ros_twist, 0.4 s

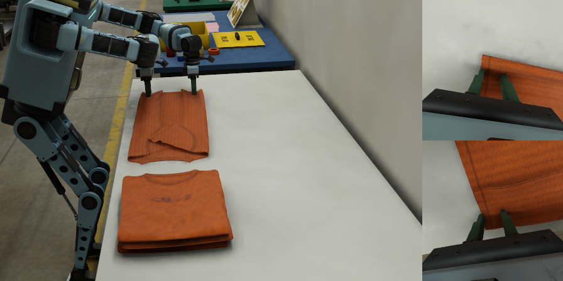R 326 144 817, 1 1 -100, 0 -100 -1, 35. L 526 141 817, 1 -1 -100, 1 -100 1, 35. Base. Camera 528 -2080 1584, 3 91 -41, 100 -4 -3

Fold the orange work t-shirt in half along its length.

right_twist: {linear: {x: -0.002, y: -0.008, z: 0.001}, angular: {x: 0.01, y: 0.01, z: 0.00}}
right_gripper: {position: 0.023}
left_twist: {linear: {x: 0.000, y: -0.008, z: 0.000}, angular: {x: -0.01, y: 0.01, z: 0.00}}
left_gripper: {position: 0.023}
cmd_vel: {linear: {x: 0.000, y: 0.000}, angular: {z: 0.000}}
